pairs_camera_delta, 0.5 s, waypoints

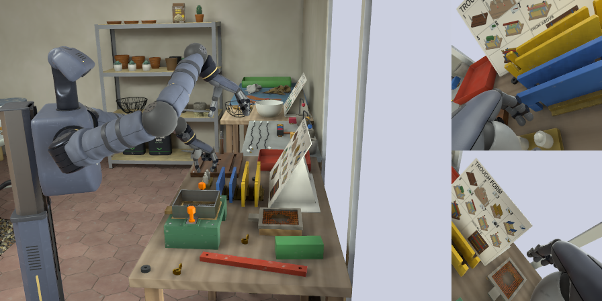R 8 -127 1494, 2 96 29, 97 -9 21, 96, tips 15 -12 123, 21 106 124, 4 106 125, -13 107 122, -28 104 102. L -87 78 1897, 2 96 29, -97 9 -21, 40, tips 15 -19 125, 23 -74 126, 6 -75 125, -10 -40 66, -22 -39 60. Base. Camera 704, -2 -96 -29

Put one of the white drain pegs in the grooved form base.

R: position x=+0 y=+0 z=+0 | L: position x=+1 y=+39 z=+12 rotation rx=+0.0 ry=-1.9 rz=-0.6 grip=-1 thumb thumb_x=+0 thumb_y=+0 thumb_z=+0 index index_x=+0 index_y=+0 index_z=+0 middle middle_x=+0 middle_y=+1 middle_z=+0 ring ring_x=+0 ring_y=+0 ring_z=+0 little little_x=+0 little_y=+0 little_z=+0
